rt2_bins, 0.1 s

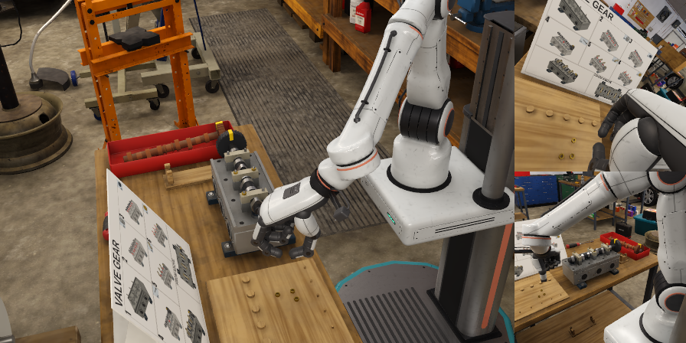R 514 270 101, -1 -2 -100, 91 -41 0, 2, tips 24 49 155, 26 84 157, 9 61 105, -14 57 93, -30 56 85. Base. Camera 758 1172 958, -17 -81 -56, -97 24 -5

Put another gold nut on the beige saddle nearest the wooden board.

0 127 134 122 128 128 161 252 128 128 128 128 128 128 128 128 128 128 128 128 128 128 128 128 128 128
